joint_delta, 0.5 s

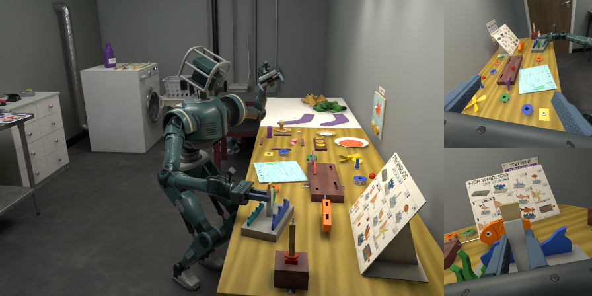R joints 48 46 -23 59 -66 25 -64, 722 -450 106, 97 25 -1, 25 -97 0, 23. L joints -19 70 91 126 -47 83 -28, 253 327 341, 69 -67 -27, -71 -55 -44, 110. Torso joints 246. Base. Camera 1392 -1508 709, -60 73 -32, 78 63 -3

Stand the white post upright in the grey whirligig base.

R498496504495503502491477 L500500499500500499500500 B500500500
